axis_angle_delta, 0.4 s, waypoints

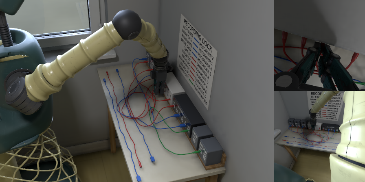R 768 -79 822, 0 1 -100, -13 -99 0, 8. Base. Camera 76 -1418 1904, 31 75 -59, 92 -38 0

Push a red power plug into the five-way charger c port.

position: 1.2 -0.2 0.0; rotation: -0.36 -0.93 0.00 0.5; gripper: 0.0
base: 0.0 0.0 0.0
